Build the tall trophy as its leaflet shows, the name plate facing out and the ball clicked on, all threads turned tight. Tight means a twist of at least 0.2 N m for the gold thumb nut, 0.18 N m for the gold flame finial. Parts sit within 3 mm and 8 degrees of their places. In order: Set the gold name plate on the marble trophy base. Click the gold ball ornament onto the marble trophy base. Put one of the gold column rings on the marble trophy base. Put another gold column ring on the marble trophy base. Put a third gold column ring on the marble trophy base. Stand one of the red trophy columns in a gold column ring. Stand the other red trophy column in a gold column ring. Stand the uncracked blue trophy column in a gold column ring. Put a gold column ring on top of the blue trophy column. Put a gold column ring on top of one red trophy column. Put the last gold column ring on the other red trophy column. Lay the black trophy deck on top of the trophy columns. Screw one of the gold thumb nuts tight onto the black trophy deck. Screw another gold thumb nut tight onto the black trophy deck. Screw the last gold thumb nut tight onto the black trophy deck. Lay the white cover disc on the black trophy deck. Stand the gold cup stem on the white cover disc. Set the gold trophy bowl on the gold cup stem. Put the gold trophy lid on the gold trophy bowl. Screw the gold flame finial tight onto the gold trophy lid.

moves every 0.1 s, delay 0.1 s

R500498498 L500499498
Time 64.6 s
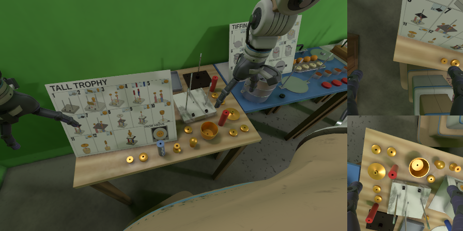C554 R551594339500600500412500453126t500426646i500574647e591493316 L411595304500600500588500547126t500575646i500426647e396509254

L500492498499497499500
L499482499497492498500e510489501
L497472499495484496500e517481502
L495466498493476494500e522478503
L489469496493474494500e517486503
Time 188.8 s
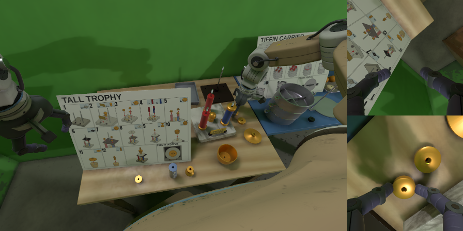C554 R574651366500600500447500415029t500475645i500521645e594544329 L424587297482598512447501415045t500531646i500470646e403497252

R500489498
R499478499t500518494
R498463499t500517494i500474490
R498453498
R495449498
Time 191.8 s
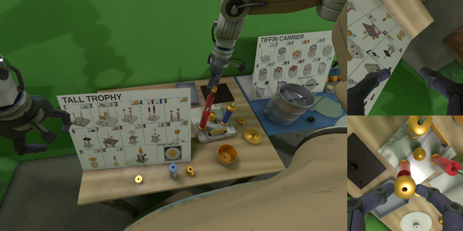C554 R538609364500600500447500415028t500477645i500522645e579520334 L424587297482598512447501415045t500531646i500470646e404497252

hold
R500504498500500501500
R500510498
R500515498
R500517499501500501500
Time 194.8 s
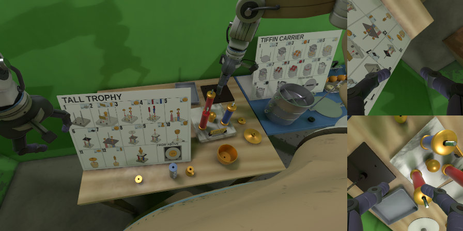C554 R554613370498600500447499415048t500468646i500532646e590524331 L424587298482598512447501415045t500531646i500470646e404497252

R538513490
R534514478
R533518469500500499500e534518481
R529524468
R522532473500500499500
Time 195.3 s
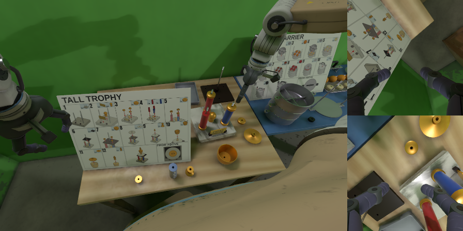C554 R572622363499600500447499415048t500468646i500532646e603529324 L424587297482598512447501415045t500531646i500470646e403497252

R514536481e510521493 Le502501502
R508536488
R505530493
R502521497501500500500
R500512498
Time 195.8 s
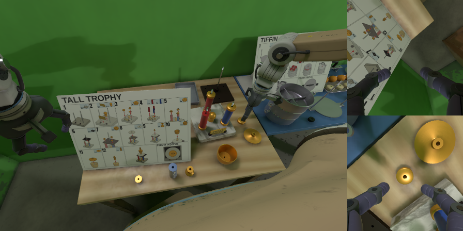C554 R580641354500600499447499415048t500468646i500532646e607539321 L424588298482598512447501415045t500531646i500470646e403497252

hold
hold
R500498499
hold
R500504499
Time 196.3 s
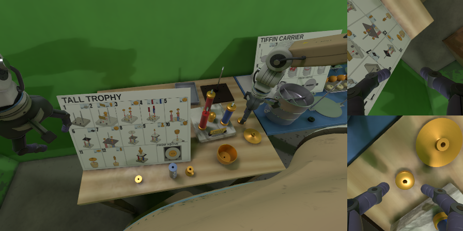C554 R580644354500600500447500415048t500468646i500532646e607539321 L424587298482598512447501415045t500531646i500470646e403497252

R499514499
R499517499
R499513499
R500506499e496508503
R500501498e500505499
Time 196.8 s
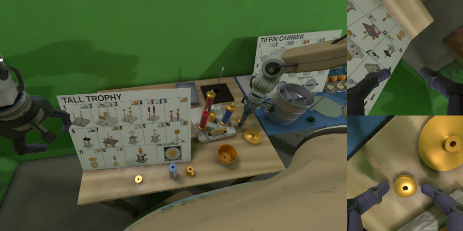C554 R579651354500600500447500415048t500468646i500532646e604543323 L424587298482598512447501415045t500531646i500470646e403497252

hold
hold
R500498499500500499500
hold
hold
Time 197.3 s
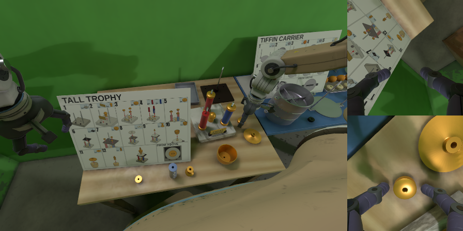C554 R580651354501600500448500415048t500468646i500532646e605543323 L424588298482598512447501415045t500531646i500470646e403497252

Rt500505500i500490500
hold
Rt500505500i500495500
Rt500505500i500496500
Rt500505500
Rt500507498i500490497
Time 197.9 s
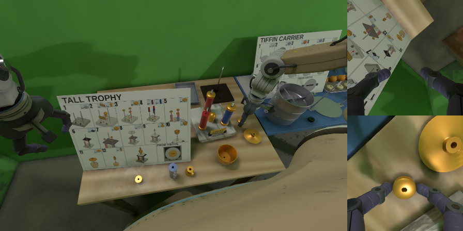C554 R580651354501600500447500415034t500474646i500524647e605543323 L424588298482598512447501415045t500531646i500470646e403497252

Rt500513495i500479492
Rt500517493i500472488
R497494499t500516494i500474490
R493485498t500515495i500476492
R488473498t500509497i500484495
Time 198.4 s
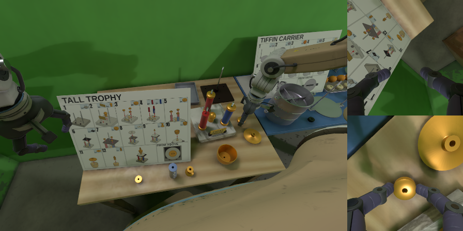C554 R578649354501600500448500415030t500476645i500522646e605542322 L424588298482598512447501415045t500531646i500470646e403497252

R484461498t500508498i500486496
R486452497t500510497i500483495
R492448497t500513496i500481493
R495446498t500515495i500478492
R495446497499500500500t500516495i500477491e502482497
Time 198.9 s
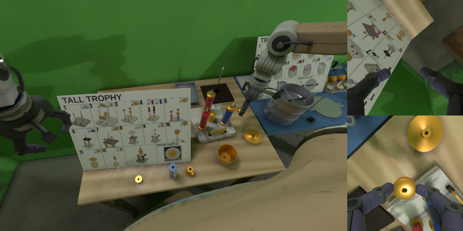C554 R573624354500600501448501415030t500475646i500522646e609535320 L424588298482598512447501415045t500531646i500470646e403497252

R491449496t500518494i500475490e497477501
R484450495t500517494e492469504
R478458492e487466506
R474470490t500516495i500476491e483472508
R468486489e478483513
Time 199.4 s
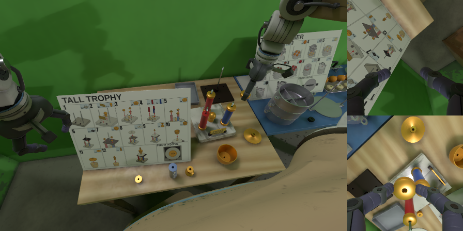C554 R564602351500600501447501415030t500476646i500522646e606521321 L424588298482598511447501415045t500531646i500470646e404497252

R459496487e472487517
R452501485t500512496i500481493e466488519
R449502483t500514495i500479492e461490519
R452502484i500478492e462493517
R460502487t500515495e467496513
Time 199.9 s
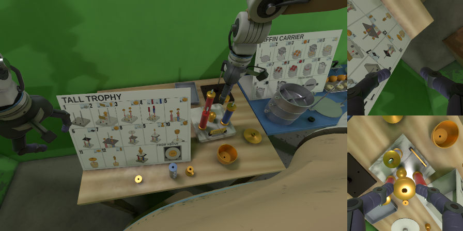C554 R541603344501600500448501415030t500476646i500522646e588515330 L424587298482598512447501415045t500531646i500470646e404497252

R470501490e474498509
R480500493t500512496i500481493e482500506
R489499495t500511497i500483495e490500503
Rt500506498i500490497e496500501
R499499498500500501500
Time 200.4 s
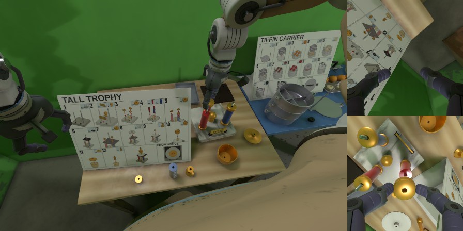C554 R531603341501600500447500415031t500475646i500522646e580514332 L424587298482598512447501415045t500531646i500470646e404497252

Ri500490497
hold
R499501499t500508498i500489497
R499507498
R499510498
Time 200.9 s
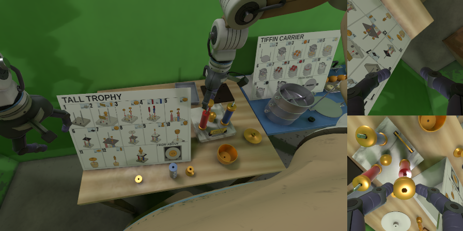C554 R531605341500600500447500415031t500475646i500522646e580515333 L424587298482598512447501415045t500531646i500470646e404497252

R500507498
R500503498
R500503498
R499503498
R499503499
